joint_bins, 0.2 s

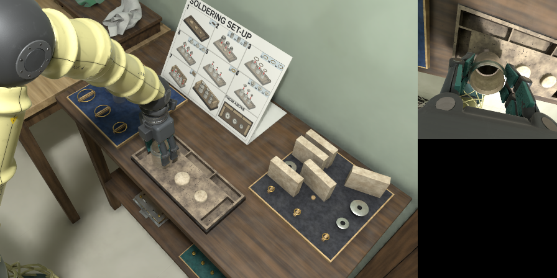R joints 151 6 8 119 -17 -34 27, 639 -197 81, 0 0 -100, -17 -99 0, 57. Torso joints 505. Camera 199 -687 977, 49 36 -79, 60 -80 0

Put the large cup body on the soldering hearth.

126 128 128 128 128 130 128 123 128
